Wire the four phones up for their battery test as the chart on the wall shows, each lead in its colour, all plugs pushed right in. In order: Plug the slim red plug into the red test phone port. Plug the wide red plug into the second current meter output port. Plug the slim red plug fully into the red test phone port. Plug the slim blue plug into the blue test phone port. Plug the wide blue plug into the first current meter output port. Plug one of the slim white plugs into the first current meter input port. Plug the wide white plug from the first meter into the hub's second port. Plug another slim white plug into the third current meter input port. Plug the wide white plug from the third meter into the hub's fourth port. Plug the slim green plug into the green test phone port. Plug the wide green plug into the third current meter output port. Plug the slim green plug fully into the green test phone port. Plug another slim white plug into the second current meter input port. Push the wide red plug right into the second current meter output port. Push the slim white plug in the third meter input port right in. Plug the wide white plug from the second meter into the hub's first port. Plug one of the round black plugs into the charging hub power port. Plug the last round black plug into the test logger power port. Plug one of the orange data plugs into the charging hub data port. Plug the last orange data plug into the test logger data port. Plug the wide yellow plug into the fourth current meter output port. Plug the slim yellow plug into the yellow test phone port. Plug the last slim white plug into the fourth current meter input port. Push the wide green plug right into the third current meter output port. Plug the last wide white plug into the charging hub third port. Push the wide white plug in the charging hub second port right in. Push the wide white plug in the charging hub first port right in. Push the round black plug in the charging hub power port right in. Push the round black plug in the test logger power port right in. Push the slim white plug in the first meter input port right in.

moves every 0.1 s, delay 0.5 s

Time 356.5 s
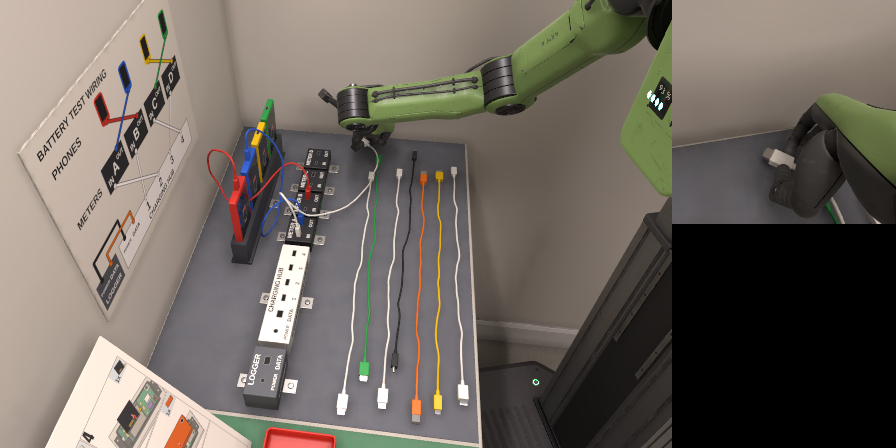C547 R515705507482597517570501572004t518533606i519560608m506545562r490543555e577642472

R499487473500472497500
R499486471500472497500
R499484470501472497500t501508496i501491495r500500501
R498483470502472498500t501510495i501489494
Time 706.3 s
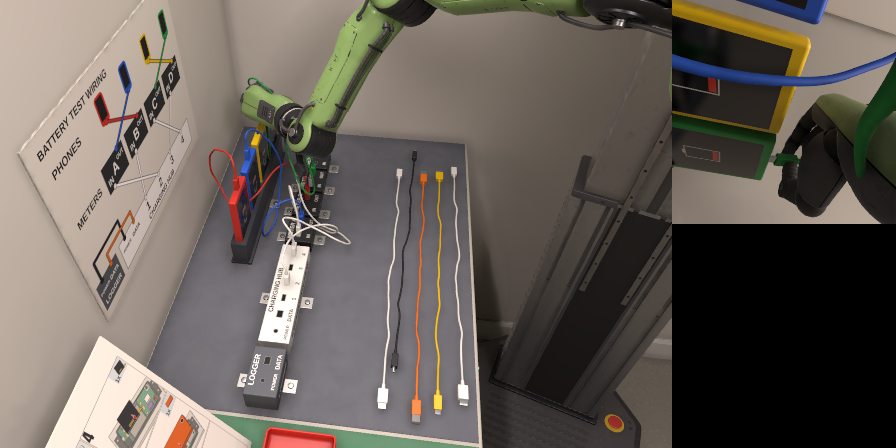C547 R462665498502529596403476509000t512539604i519554608m507545563r490543556e524596467

R500500502500497498500t506507497i501492495
R500501501
hold
R500502500t506510495i502490493m500499501r500500501
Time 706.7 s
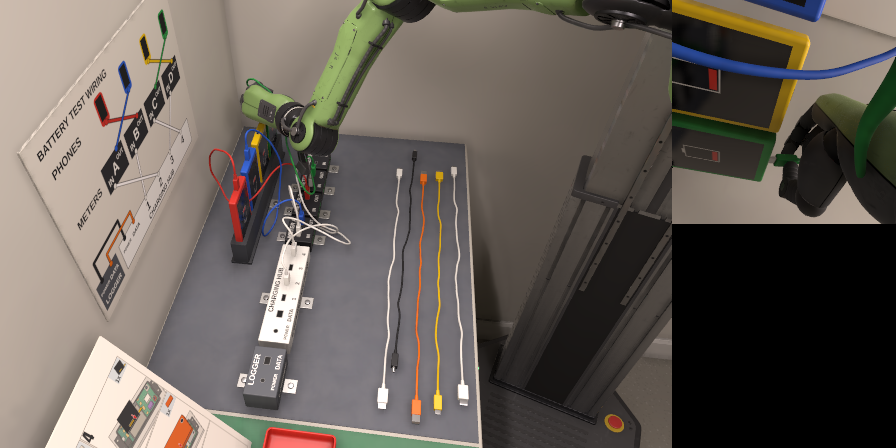C547 R462665498499529596403477506000t512540604i519553608m507545563r490543556e524594467

R500502499t506512494i503488492
R500502499499500500500t507514493i503486491
Rt507515492i502485490
R501502500t508517490i504483488
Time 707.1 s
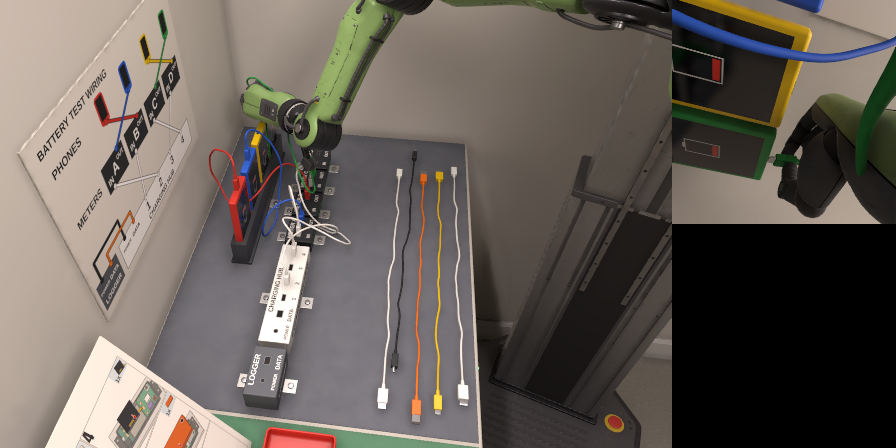C547 R461665498495529596402480501000t512538605i519554608m507546562r490543555e524592468

Rt508518489i504483487
R501503500
Rt509518490i504482487
hold
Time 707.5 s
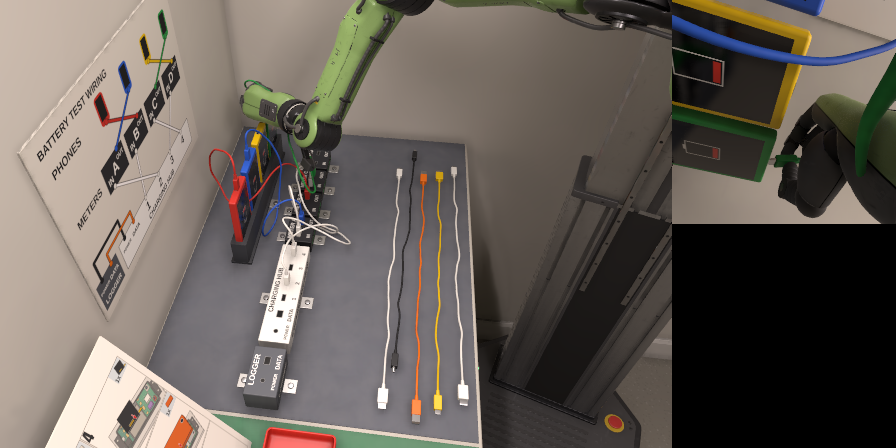C547 R461665498495529596402480501000t512539604i519553607m507545563r490543556e524592468

hold
R501501501501501500500t508514493i503484490
R501500501502502499500t509512494i503486491
R501499500502502500500t508511495i502488492
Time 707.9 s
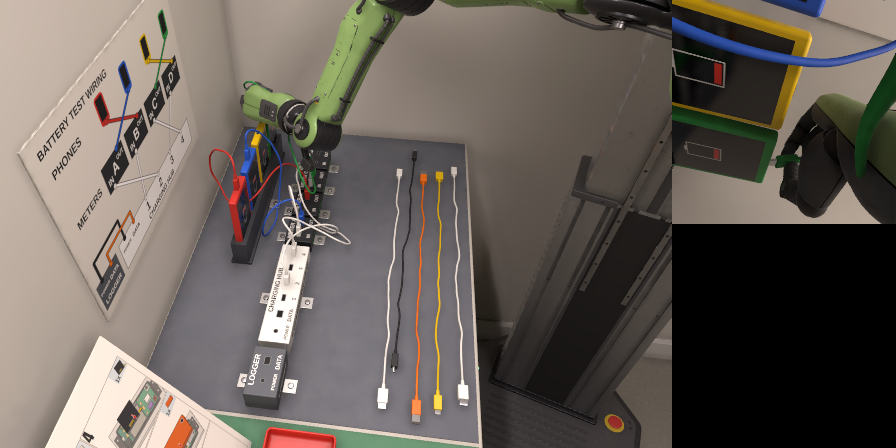C547 R461666498496530595402480502000t511540604i519553607m507545563r490543556e524592468

R501498500502501500500t508510496i502489493
Rt507509496i502490494
R500499501t507509496
Rt506507497i501492495
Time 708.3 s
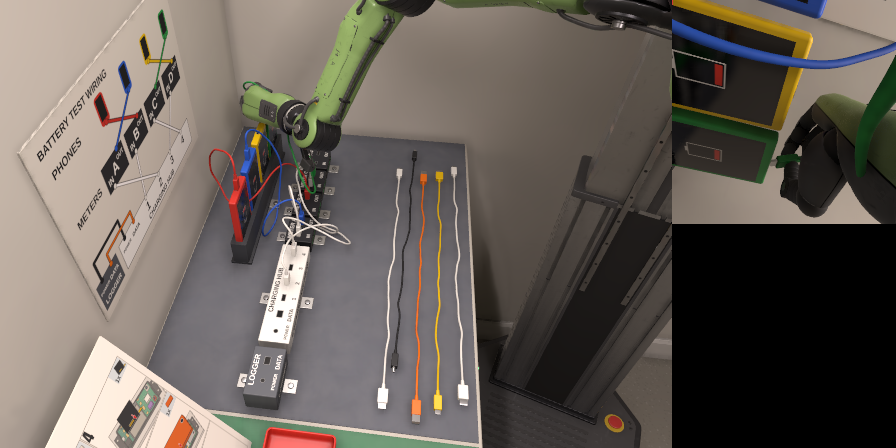C547 R461666498496529596402480502000t511540604i519553607m507545563r490543556e524593468

Rt506506498i501493496
Ri502494497
Ri502493496
R501500500500501502500
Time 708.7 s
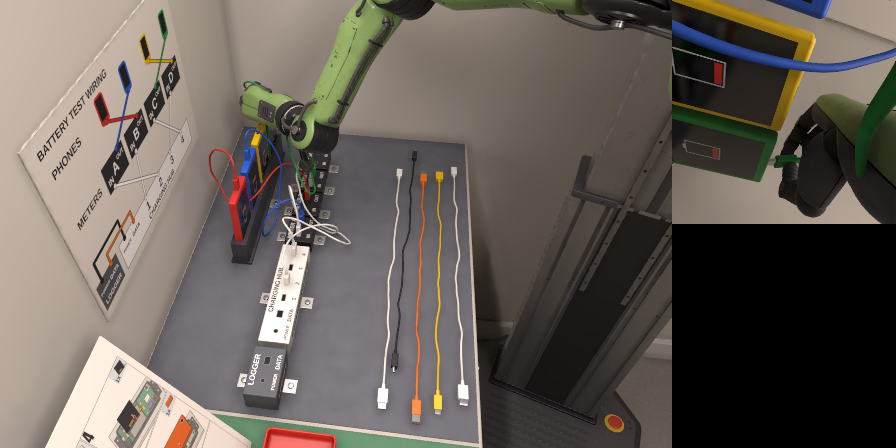C547 R461665498498527596402481503000t512539605i519553608m507545563r490543556e524594467

R501499500499501503500t505508497i500492495
R501499499498500504500
R500499499497500505500
R500500500t505507497
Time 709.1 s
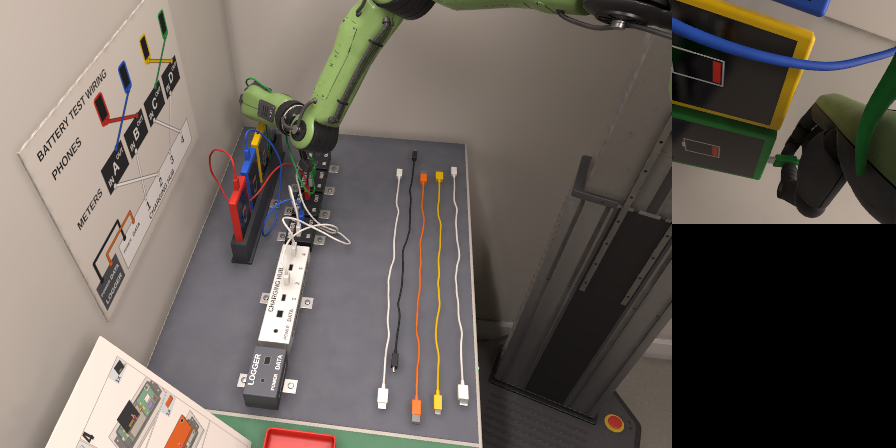C547 R461665498498527596402481503000t513538605i519554608m507545563r490543556e524594467

R500501500499500501500t504505498i501495497
R500501498t504504499i501496498
Ri501495497m500500501r500499501
R499502499499500500500t504506498
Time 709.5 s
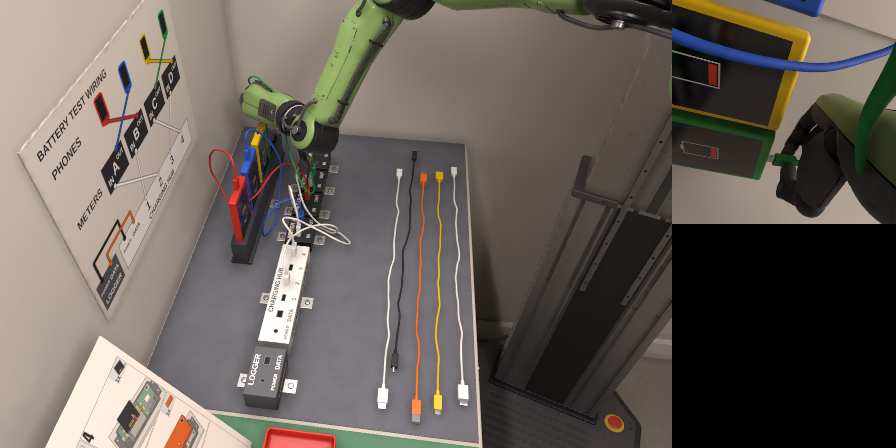C547 R461665498498529596403477504000t513538605i519554608m507545563r490543556e524593467

R499502500t504507497i501493496
Rt504508496
Ri502492495m500500499r500501499
R500502500t505509496
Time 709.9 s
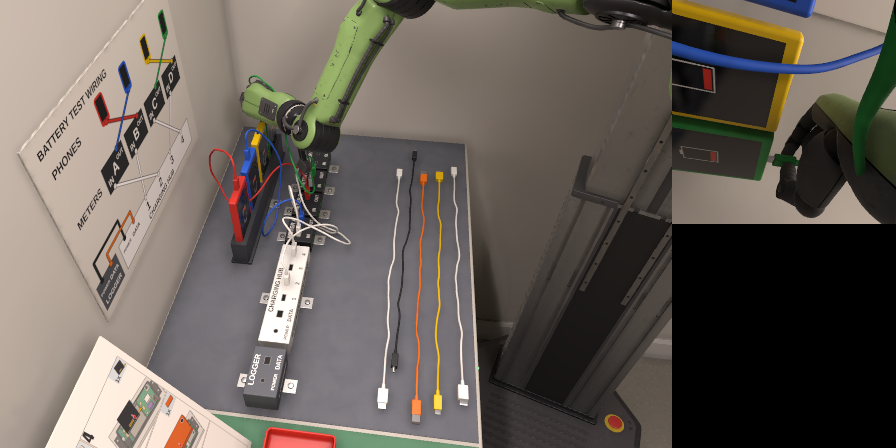C547 R462665498497531595403475505000t513537606i519554609m507545563r490543556e524593467

hold
Rt504508496
R501502500
hold
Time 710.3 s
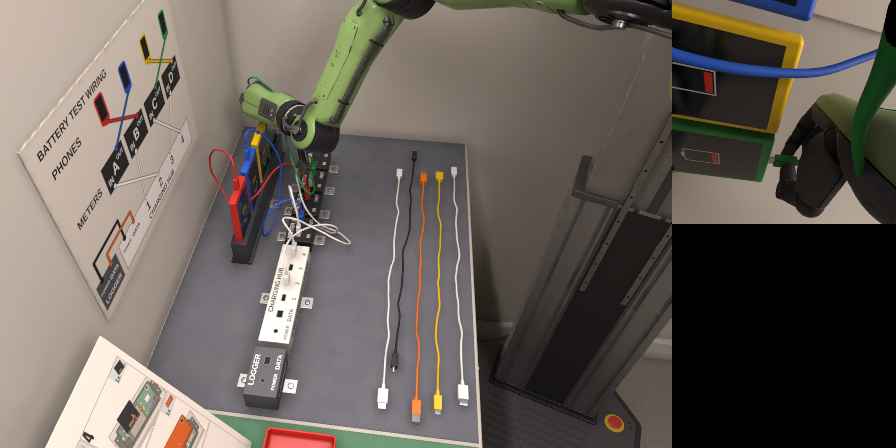C547 R461665498497531595403475505000t514537606i519554609m507545563r490542556e524593467

hold
hold
R502501499501501499500i500491495
Rt505508497
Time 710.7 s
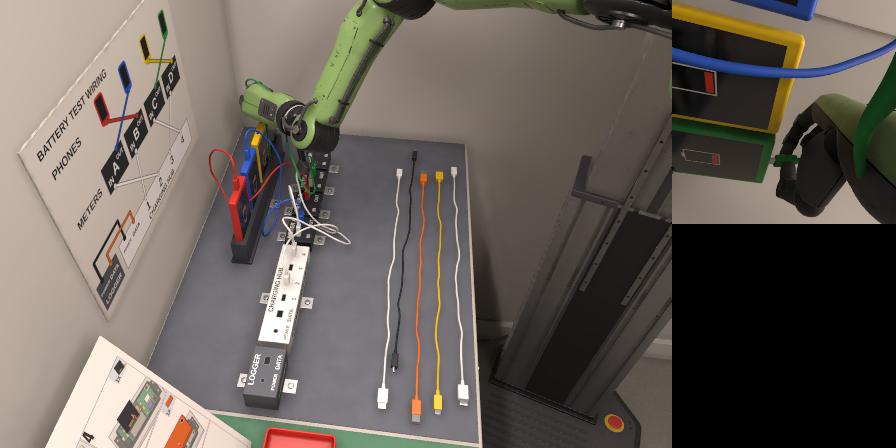C547 R461666498497531595403475505000t514538605i520554608m507545563r490543556e524594467

R502502499
R502502499t505508496
R502502499
hold
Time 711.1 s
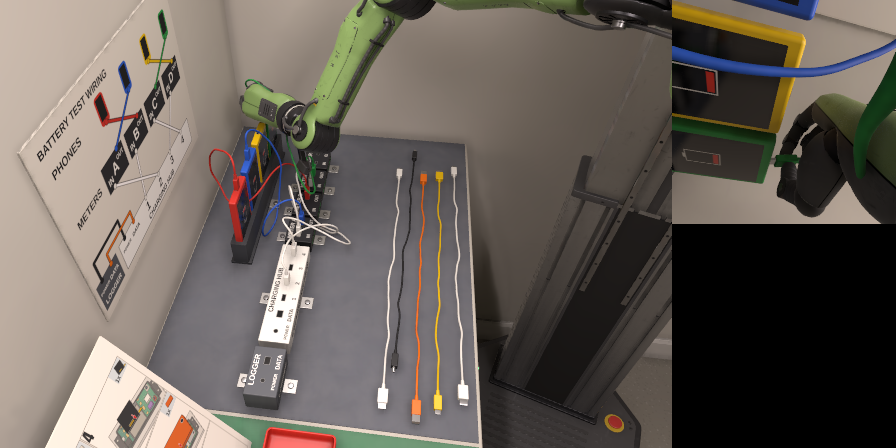C547 R461666498497532595403475505000t513538605i520554608m507545563r490543556e524594467

R502503499499500500500
hold
hold
hold
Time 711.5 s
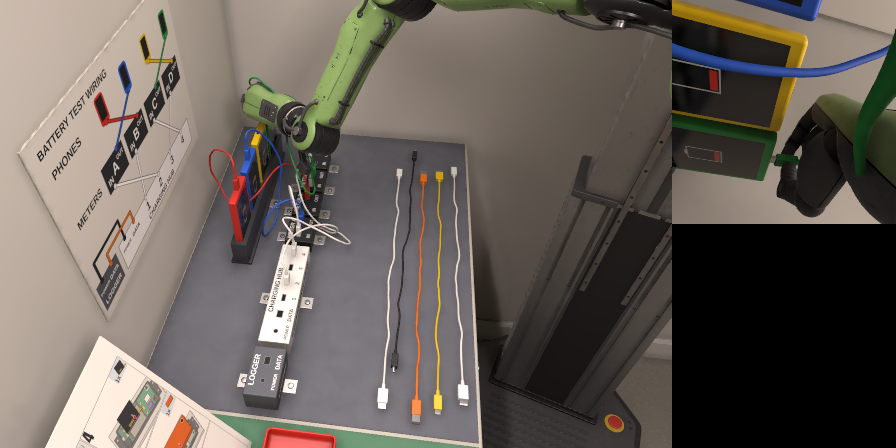C547 R462666498498531595403475506000t513538605i519554609m507545563r490543556e524594467

R500502499500500499500t505513494i503486491m500500501r500500501
R500503499t506516491i504483488
hold
R501503498
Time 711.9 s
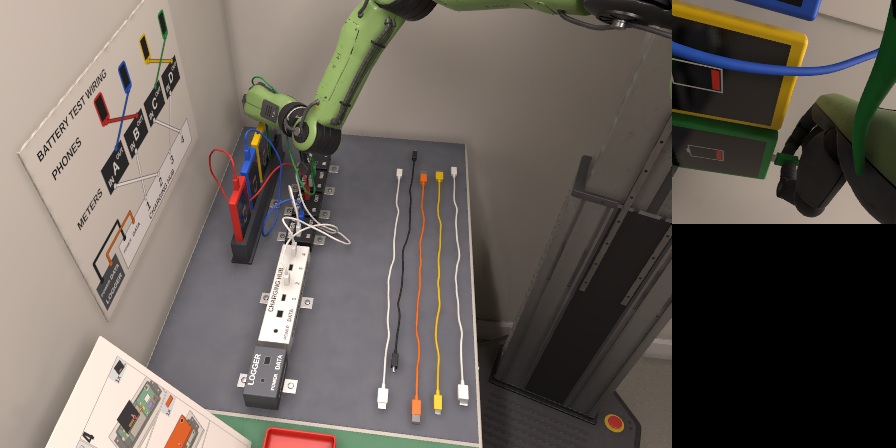C547 R463666498498531595403475507000t513538605i519555609m507545563r490543556e524594468

R501504498499500499500m500500499r500500499
R500504497
R500504497
R501505497
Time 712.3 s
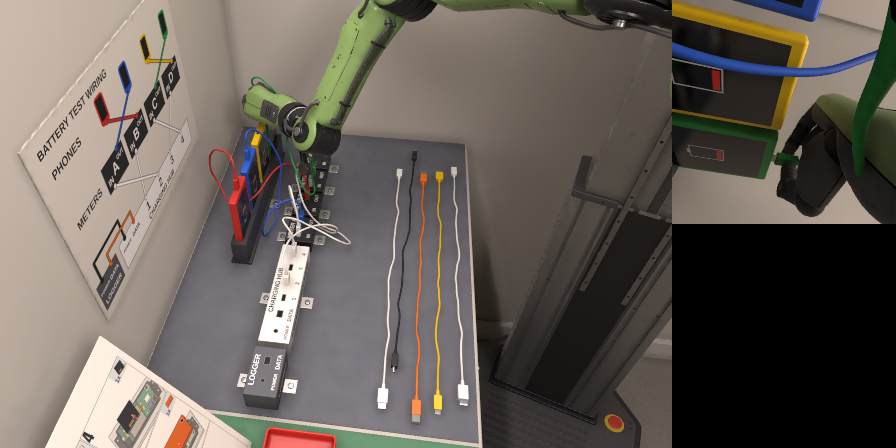C547 R463666498499531595403475507000t513539605i519555609m507545563r490543556e525595467

hold
R501505497499499498500
R501505497
R501505497
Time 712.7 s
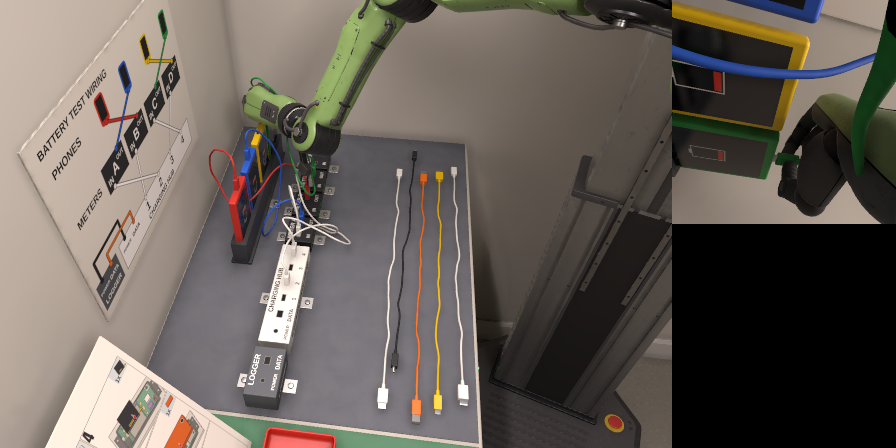C547 R463666497499532595403475507000t512539605i519555609m507545563r490543556e525595467

R501505497
hold
hold
R501505498t509515491i504482487
